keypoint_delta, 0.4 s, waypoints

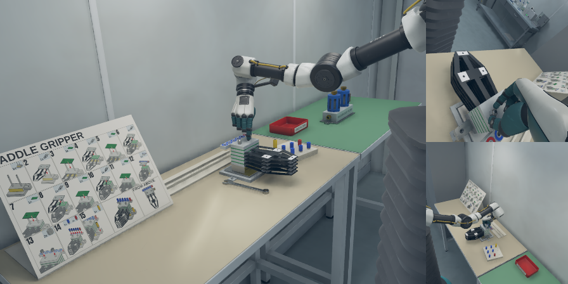R 97 415 1245, 0 100 -1, -20 -1 -98, 6, tips 14 32 124, 15 63 126, 6 43 72, -10 40 64, -21 39 58. Base. Camera 1394, -2 33 94, 100 7 0

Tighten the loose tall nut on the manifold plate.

R500501500499500495498501508t500501500i501490500m500500502r500500502l500500502 B500500500
